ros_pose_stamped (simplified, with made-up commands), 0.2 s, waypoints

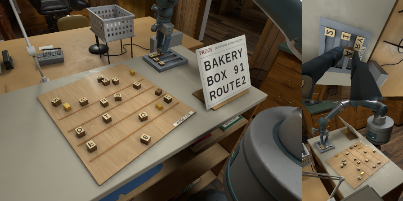R 750 -224 83, 14 -6 -99, 97 -22 15, 26. Base. Camera 140 489 514, 51 -55 -66, -72 -70 3
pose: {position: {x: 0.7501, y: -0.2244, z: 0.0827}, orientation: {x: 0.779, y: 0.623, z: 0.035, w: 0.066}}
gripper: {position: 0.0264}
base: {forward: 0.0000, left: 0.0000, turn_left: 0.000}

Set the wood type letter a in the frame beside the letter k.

pose: {position: {x: 0.7683, y: -0.2754, z: 0.0757}, orientation: {x: 0.777, y: 0.625, z: 0.040, w: 0.070}}
gripper: {position: 0.0183}
base: {forward: 0.0000, left: -0.0001, turn_left: 0.000}
